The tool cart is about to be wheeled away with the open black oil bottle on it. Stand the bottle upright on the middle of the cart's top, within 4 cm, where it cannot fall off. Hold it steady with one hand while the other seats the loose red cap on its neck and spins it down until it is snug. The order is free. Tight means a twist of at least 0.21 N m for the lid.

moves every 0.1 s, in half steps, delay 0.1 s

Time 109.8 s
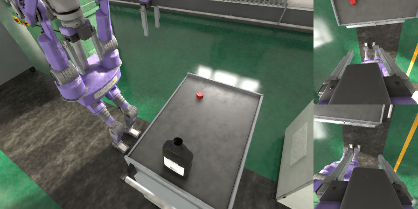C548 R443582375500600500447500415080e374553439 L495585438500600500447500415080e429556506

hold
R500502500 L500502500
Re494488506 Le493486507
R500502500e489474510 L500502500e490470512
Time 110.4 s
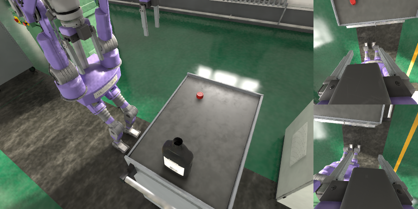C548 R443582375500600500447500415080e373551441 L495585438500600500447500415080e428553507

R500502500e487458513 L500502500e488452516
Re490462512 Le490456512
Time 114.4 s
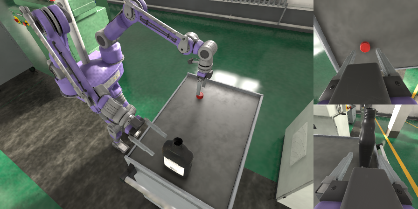C548 R499650330577534446443500418080e408556407 L557667421500600500443500418063e475575477

R560500458 L501532503
R559500460 L500528500
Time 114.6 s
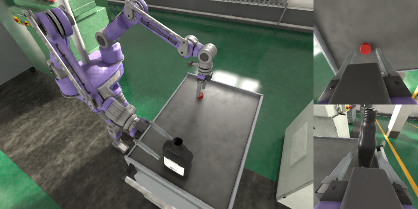C548 R505650325577534446443500418080e410558405 L557671422500600500443500418063e475576477

R552500464 L500522500
R543500470501498498490 L500518500500500500487
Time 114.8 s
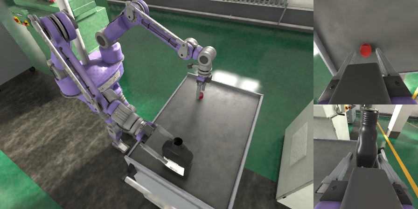C548 R512650321577535446443500418080e413561403 L557674422500600500443500418063e476578477

R532500480 L500514500
R521500485500500500500 L500510500
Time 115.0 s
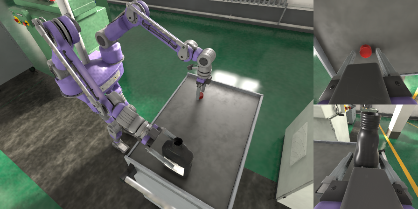C548 R517650317578534447444500417080e415564402 L557676422500600500443500418060e477578476

R512498493
hold
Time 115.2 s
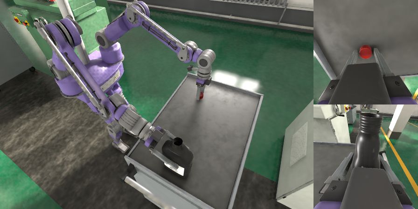C548 R519650316578534447444500417070e416565401 L557677422500600500443500418050e477579476

R500500500
R500500500500500500460 L500500500500500500460
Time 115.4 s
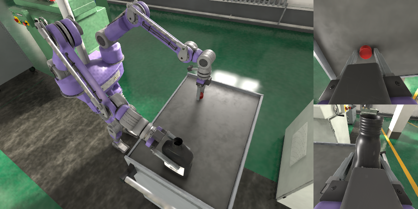C548 R520649316578535447444500417070e416565401 L557677422500600500443500418050e477579476

R500500500500500500460 L500500500500500500460
R500500500500500500460 L500500500500500500460
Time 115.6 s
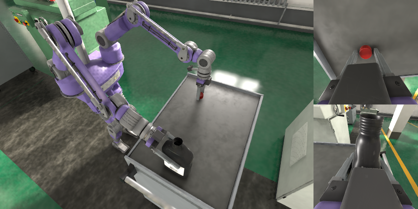C548 R520650315578534447444500417057e416565401 L557677422500600500443500418050e477579476

R500500500500500500490
R500500500500500500490
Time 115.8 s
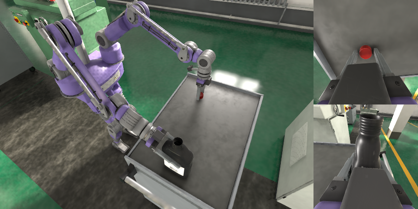C548 R520650315578535447444500417057e416565401 L557677422500600500443500418050e477579476

R500500500500500500490 L500500500500500500460
L500500500500500500490
